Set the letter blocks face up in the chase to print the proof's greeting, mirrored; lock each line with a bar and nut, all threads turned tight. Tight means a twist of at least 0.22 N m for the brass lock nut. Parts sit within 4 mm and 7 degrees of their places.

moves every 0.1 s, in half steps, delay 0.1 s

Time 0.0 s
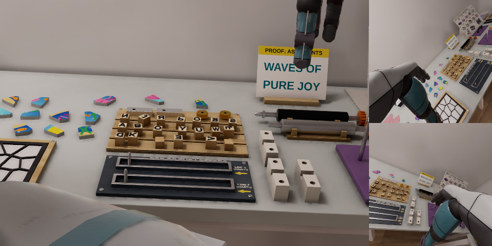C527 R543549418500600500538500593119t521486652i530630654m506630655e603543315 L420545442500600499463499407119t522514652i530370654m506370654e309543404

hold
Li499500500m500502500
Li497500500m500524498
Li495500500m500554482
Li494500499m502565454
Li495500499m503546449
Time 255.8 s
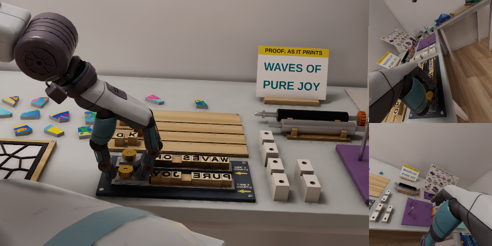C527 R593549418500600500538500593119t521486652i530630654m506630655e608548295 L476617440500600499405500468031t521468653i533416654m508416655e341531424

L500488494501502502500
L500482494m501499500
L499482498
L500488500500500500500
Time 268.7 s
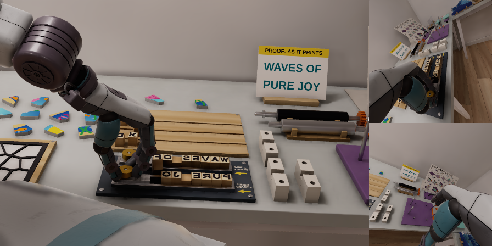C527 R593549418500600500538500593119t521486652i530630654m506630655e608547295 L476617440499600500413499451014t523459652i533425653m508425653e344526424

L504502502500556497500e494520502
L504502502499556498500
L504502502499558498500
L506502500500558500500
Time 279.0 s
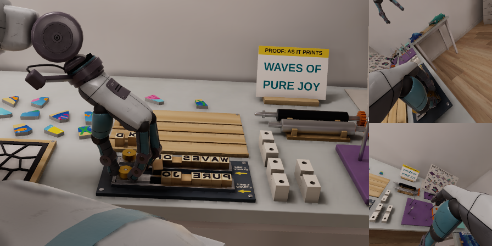C527 R593549418500600500538500593119t521486652i530630654m506630655e608548295 L476617441500600500402500518014t525460653i534425654m508427653e342542426

hold
hold
Lt492473490
hold
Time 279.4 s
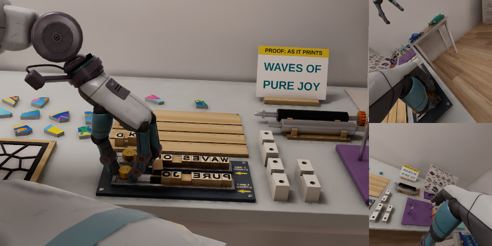C527 R593549418500600500538500593119t521486652i530630654m506630655e608548295 L476617441501600501401501517014t524460653i534425654m508427653e342541426

L500500500500500500500
hold
hold
hold
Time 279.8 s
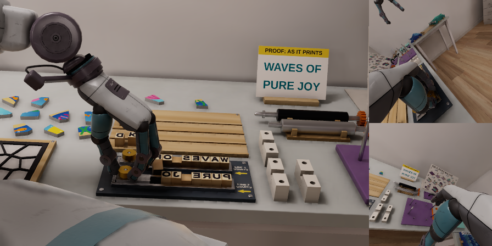C527 R594549418500600500538500593119t521486652i530630654m506630655e608548295 L475617441501600501401501516014t523460653i534424654m508427653e341542426

hold
L500500500500500500500
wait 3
Lt495483494i499509497m500505498
Lt499497500i500501500m500501500
Lt500501500i500499500m500499500
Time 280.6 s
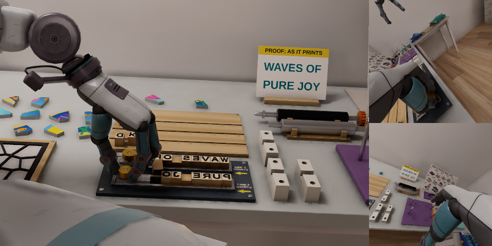C527 R594549418500600500538500593119t521486652i530630654m506630655e608548295 L475617441502600501401501515014t522460653i534424654m508427653e341542425

hold
Lt499500499i499500499m500499499
Lt499500500i499499500m500499500
Lt499503500i500496500m500495500
Lt499507500i500492500m501490501
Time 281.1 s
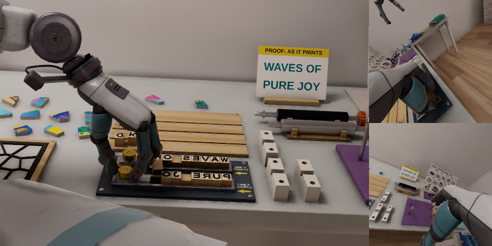C527 R594549418500600500538500593119t521486652i530630654m506630655e608548295 L475617441501600501401501516019t523463653i534422654m508425653e341542425

Lm501489501
Lt499503500i500497500m501495501
hold
hold
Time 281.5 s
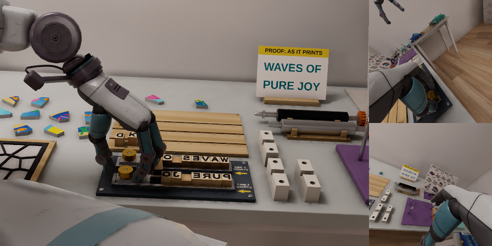C527 R594549418500600500538500593119t521486652i530630654m506630655e608548295 L475617441501600501401501516034t522469653i534415654m509414654e341542425

L500496500t500503500i500498500m500498500
L503484500498502504500t500506500i500494500m500494500
L502466499498498504500t500509500i500491500m500491500
L499446498498482501500t500511500i500489500m500489500
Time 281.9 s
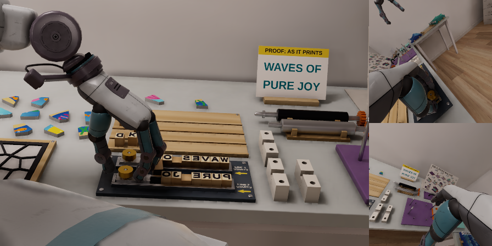C527 R594549418500600500538500593119t521486652i530630654m506630655e608548295 L475617441501600501401501516036t521470653i534414654m509414655e342541426

L490438501500462500500t500511500i500489500m500489500e475448480
L483438499500446500500t500511500i500489500m500489500e469438474
L477444498500436500500t500511500i500490500m500490500e465436469
L472452498500430500500t500511500i500490500m500490500e464470473
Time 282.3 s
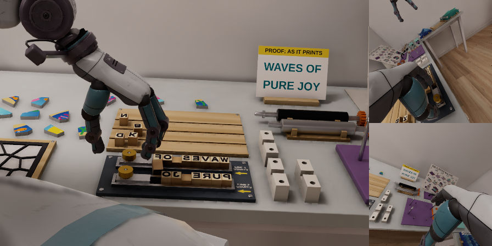C527 R594549418500600500538500593119t521486652i530630654m506630655e608547295 L475606441499600500400499499063t521483653i534400654m509400655e338532422

L469454500500428500500t500509500i500492500m500492500e463508482
L463454500500424500500e468534490
L457452500502418499500e481520493
L455450499503416500500e496492495
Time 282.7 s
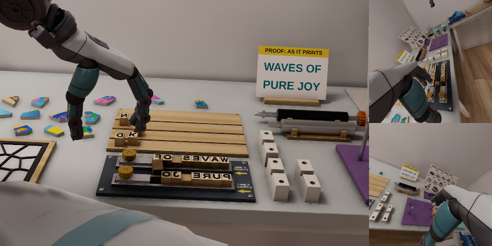C527 R594549418500600500538500593119t521486652i530630654m506630655e608548295 L469596441500600499412499452088t521496653i534388655m509388655e331531418

L456454498501428502500e503472495
L465462499501446502500
L473478499500470503500
L484486500
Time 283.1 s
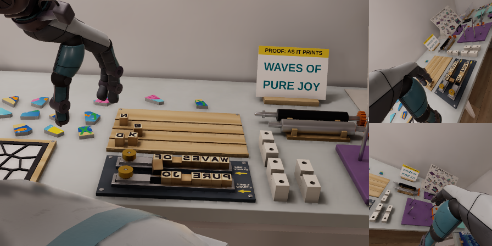C527 R594549418500600500538500593119t521486652i530630654m506630655e608548295 L459586440501600500452501412090t521497653i534387655m509387655e329528417

L492494499500498503500
hold
hold
hold
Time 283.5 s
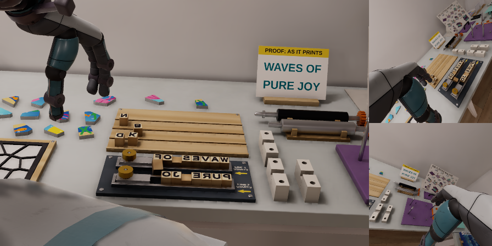C527 R593549418500600500538500593119t521486652i530630654m506630655e608548295 L457584440500600500457500410090t521497653i534387655m509387655e329527416

L508510501t500497500i500503500m500502500
L517522501498502501500t500493500i500506500m500506500
L528534502498504501500t500490500i500509500m500509500
L535542501500508500500t500489500i500510500m500510500
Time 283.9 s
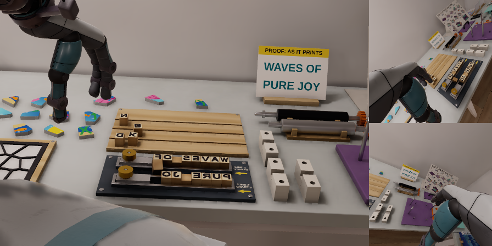C527 R593549418500600500538500593119t521486652i530630654m506630655e608548295 L458586440500600500457500410084t521494653i534390655m509389655e331528417

L537546500499510498500t500489500i500511500m500511500e531510518
L537546500499510498500t500490500i500511500m500511500
L537544500502510499500t500491500i500511500m500511500
L537546500502510499500t500491500i500511500m500510500
